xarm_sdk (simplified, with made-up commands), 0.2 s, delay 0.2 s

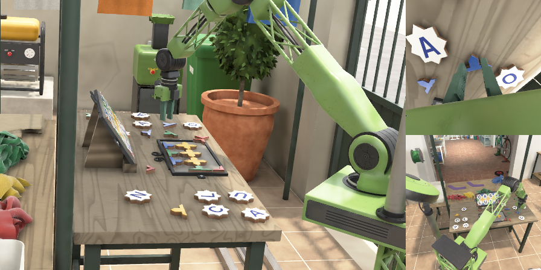R 934 -154 29, 0 0 -100, -11 -99 0, 30. Base. Camera -397 1800 699, 49 -82 -29, -84 -53 9
arm.set_servo_cartesian([934.4, -154.2, 28.7, 179.9, -0.1, -6.5])
arm.set_gripper_position(249)
base.move(0.0, 0.0, 0.0)

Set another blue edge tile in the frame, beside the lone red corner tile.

arm.set_servo_cartesian([935.3, -154.4, 8.7, 179.9, -0.1, -6.5])
